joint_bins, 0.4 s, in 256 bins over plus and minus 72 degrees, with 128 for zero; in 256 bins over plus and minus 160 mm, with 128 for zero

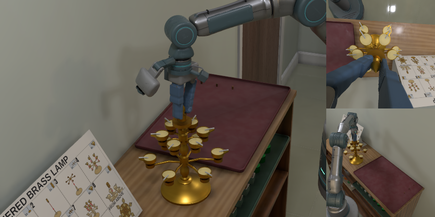R joints -21 34 64 3 77 57, 643 256 1139, 6 8 -99, 58 81 10, 21. Torso joints 165. Base. Camera 516 1593 1961, 11 -85 -51, -99 -9 -6

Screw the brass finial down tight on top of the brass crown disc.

126 128 129 119 127 217 1 128 128 128 128
